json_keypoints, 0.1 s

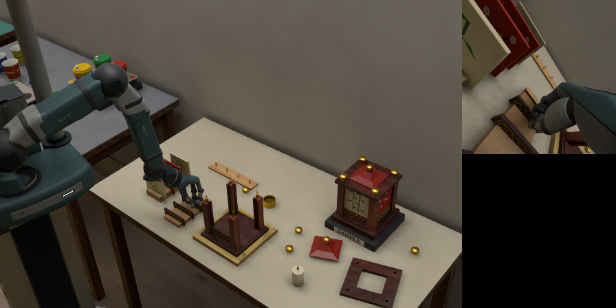R 116 524 33, 23 5 -97, -19 98 0, 3, tips 15 37 125, 25 54 127, 7 55 126. Base. Camera 1491 -230 1361, -67 45 -59, 60 80 -7
{"arm": {"points": [88.7, 518.3, 150.1, 118.5, 512.6, 33.4, 114.1, 535.0, 33.4], "thumb": [15.2, 36.9, 125.3], "index": [24.5, 54.4, 126.7], "middle": [6.8, 55.0, 126.3]}, "base": [0.0, 0.0, 0.000]}

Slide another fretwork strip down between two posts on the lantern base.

{"arm": {"points": [88.8, 518.2, 149.5, 118.3, 513.7, 32.9, 114.5, 533.4, 32.9], "thumb": [15.2, 41.9, 123.3], "index": [23.5, 51.4, 124.7], "middle": [5.8, 54.0, 124.3]}}
